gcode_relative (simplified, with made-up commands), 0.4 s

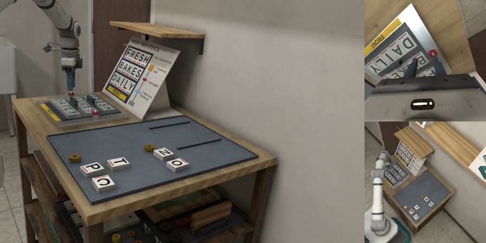R 536 514 78, 0 0 -100, 51 86 0, 41. Base. Camera 72 -747 434, 61 71 -35, 78 -62 9

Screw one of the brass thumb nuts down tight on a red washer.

G91 G1 X-36.8 Y-101.2 Z7.9 A0.1 B0.3 C3.7 S41.1
